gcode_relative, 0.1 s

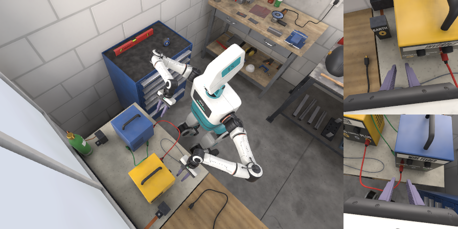R 410 -108 168, 39 11 -91, 27 -96 0, 39. L 489 329 91, 40 9 -91, 22 -98 0, 31. Base. Camera 695 472 1314, -27 -41 -87, -87 49 4

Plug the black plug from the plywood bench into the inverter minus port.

T2 G91 G1 X0.3 Y26.5 Z1.8 A0.3 B-0.3 C0.6 S31.2
